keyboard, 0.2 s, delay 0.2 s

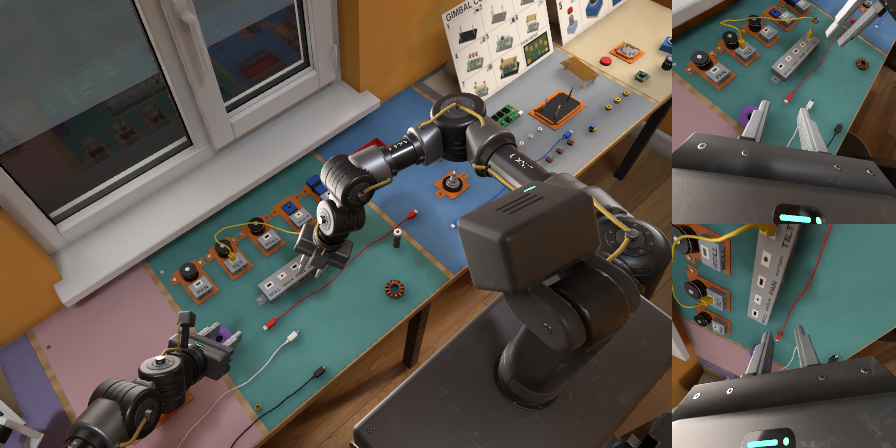R -107 998 557, -36 93 -4, 90 34 -26, 30. L -273 968 396, 27 68 69, 93 2 -38, 40. Base. Camera 1130, -4 83 56, 100 5 0

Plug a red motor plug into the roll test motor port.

R> a15 s11 k6 e5 j1
